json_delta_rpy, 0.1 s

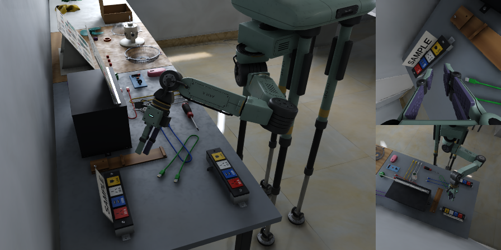R 773 103 915, 56 11 -82, -67 -53 -52, 24. Base. Camera 1108 940 1632, -43 -70 -57, -85 53 0

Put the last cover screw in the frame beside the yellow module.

{"arm": {"position": {"x": 18.2, "y": -21.2, "z": -3.7}, "rotation": {"roll": -6.0, "pitch": -0.1, "yaw": 6.3}}}
